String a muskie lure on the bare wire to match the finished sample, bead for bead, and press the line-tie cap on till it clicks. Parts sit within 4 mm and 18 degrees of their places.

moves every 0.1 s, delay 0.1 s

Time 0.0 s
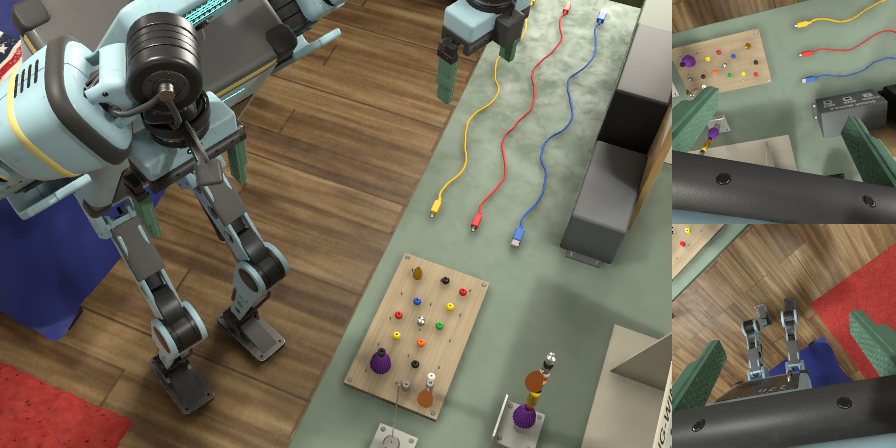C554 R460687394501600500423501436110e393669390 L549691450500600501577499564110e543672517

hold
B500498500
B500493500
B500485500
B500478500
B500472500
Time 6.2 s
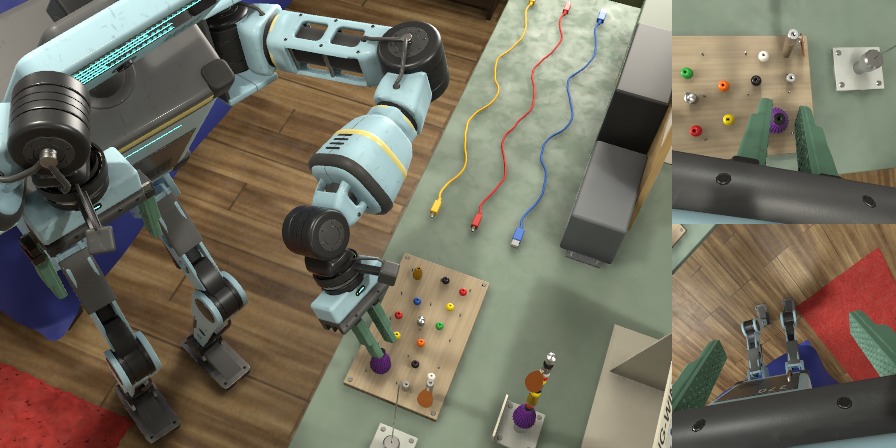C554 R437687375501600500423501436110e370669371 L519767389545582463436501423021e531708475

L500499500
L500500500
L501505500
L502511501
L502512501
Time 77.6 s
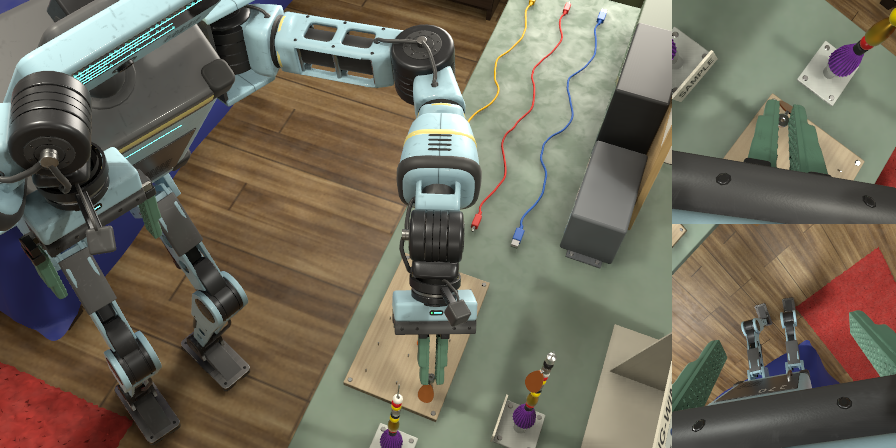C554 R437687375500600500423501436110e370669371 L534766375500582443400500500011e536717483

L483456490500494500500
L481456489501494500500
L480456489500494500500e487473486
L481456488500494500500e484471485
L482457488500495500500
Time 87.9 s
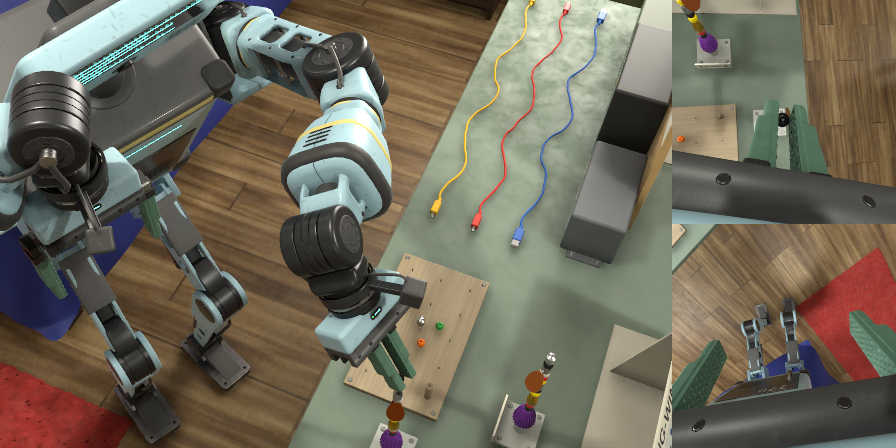C554 R437687375500600500423501436110e370669371 L521726356544582464436500423011e505693452

L500510500
L500513500
L500514500
L500509500
L500503500
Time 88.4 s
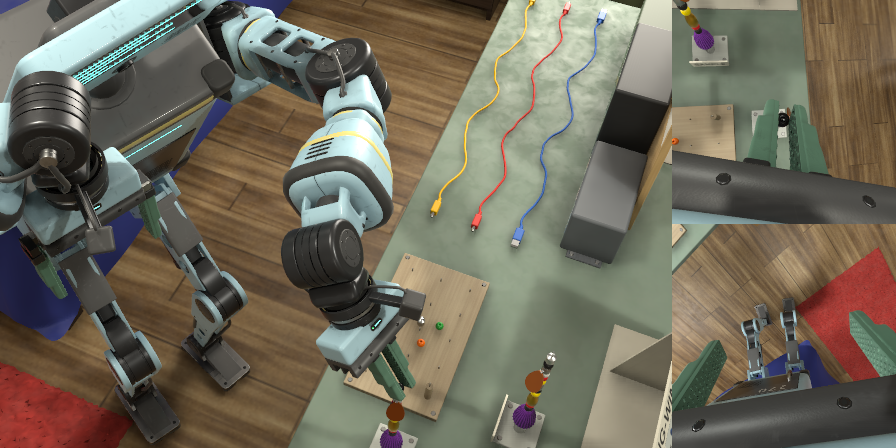C554 R437687375501600500423501436110e370669371 L521731356544582464436500423011e506695451

hold
hold
L500500500500500500511
hold
hold
hold
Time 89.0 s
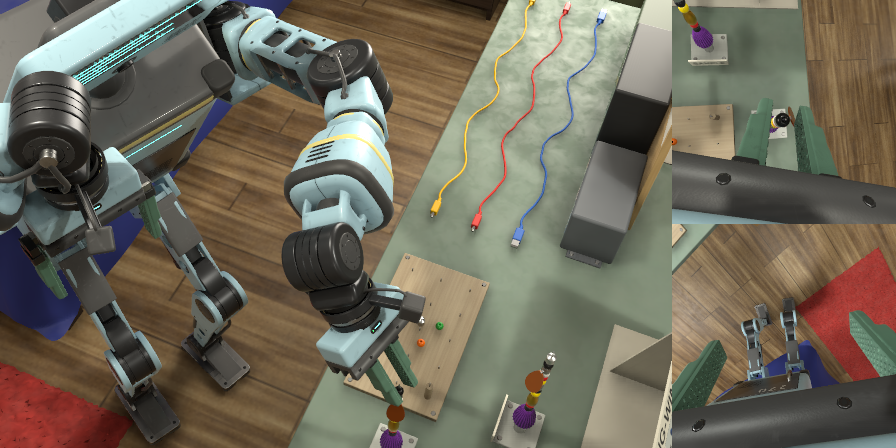C554 R437687375501600500423501436110e370669371 L521732356544582463436500423022e507696452

L499500501
L494501506500501500500
L488502514500502500500
L486508526500504500500e519489524
L487514534500506500496e526492532
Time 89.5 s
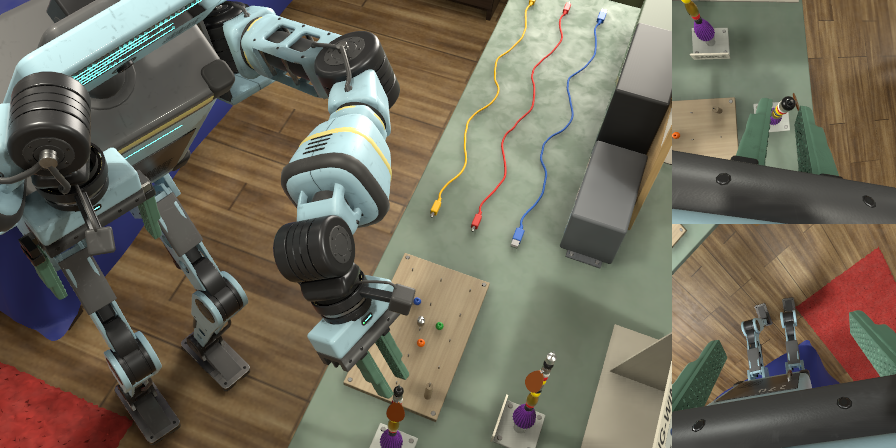C554 R437687375501600501423501436110e370669371 L518733360543582462434500425022e509694454

L494514529500511500500e526499530
L499512519500516500500
L505513515501518500500
L508516517501518501500
L510518521500518501500
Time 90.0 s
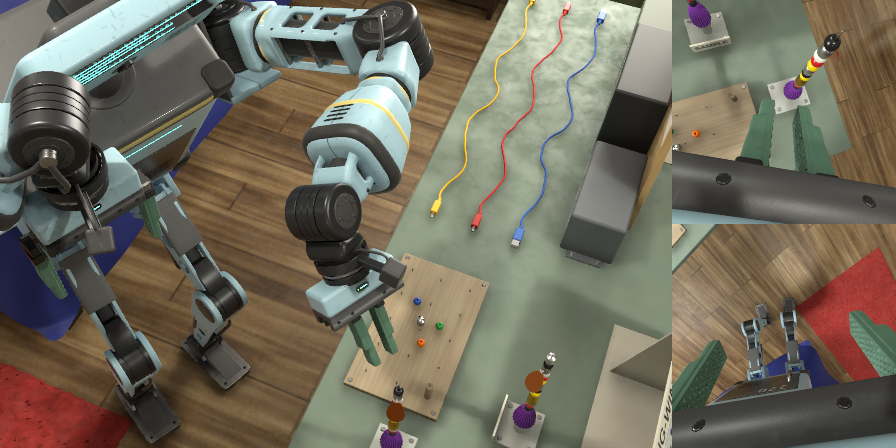C554 R437687375501600501423501436110e370669371 L517740373533582453417501444018e522694470

L511520524500519500500
L512521525500519500500
L513522524500518500500
L513521524500518500500
L512521524500518501500
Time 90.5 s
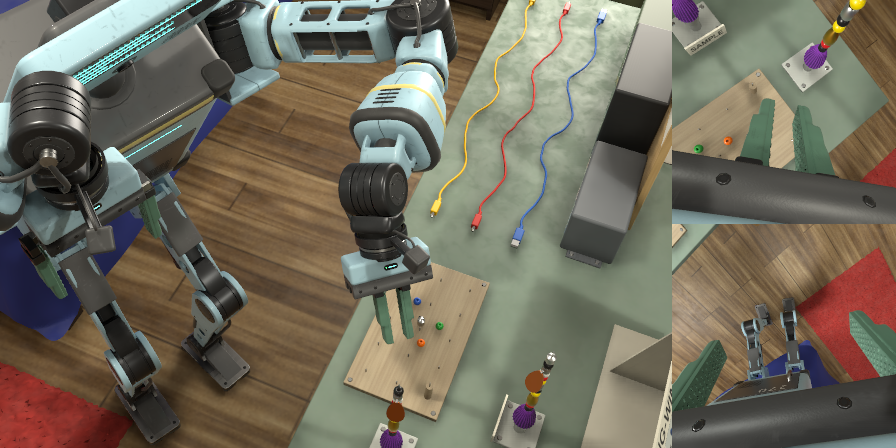C554 R437687375501600500423501436110e370669371 L523751385515582444403501475018e535704488

L513521524500518501500e510517532
L513521524500518500500e508517531
L512520523500518500500e506517527
L510518521500519500500e504515522
L508516517500519500500
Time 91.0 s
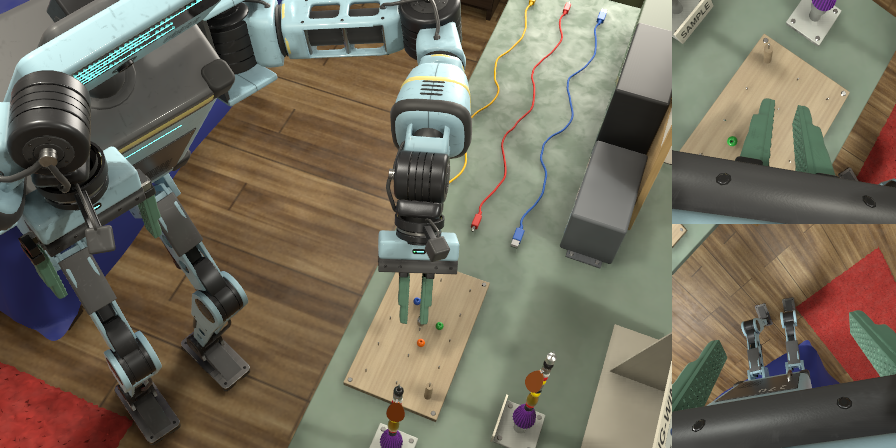C554 R437687375501600500423501436110e370669371 L530763398494582443400500509018e540714505

L507513513500517500500
L507515513500514499500
L507517513500510499500
L506518511500507500500
L503517507500504500500
